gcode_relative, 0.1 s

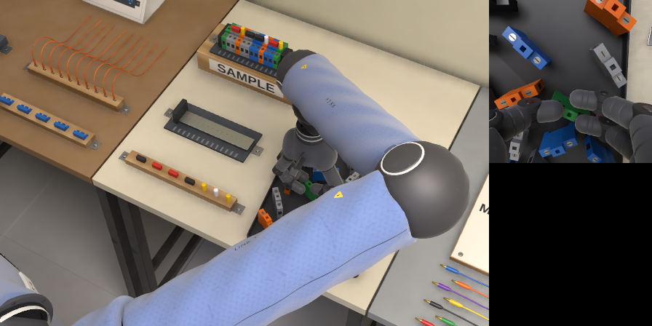R 734 -118 866, 0 -1 -100, -27 96 0, 9, tips 0 -19 159, 15 8 160, -15 17 159. Base. Camera 27 -706 2181, 40 44 -80, 72 -69 -2

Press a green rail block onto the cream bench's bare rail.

G91 G1 X0.0 Y0.0 Z0.0 A0.0 B0.0 C0.0 S0.0
M100 (thumb) 0.0 2.0 -1.1
M100 (index) 0.0 -1.8 -0.8
M100 (middle) 0.0 -2.0 -0.7
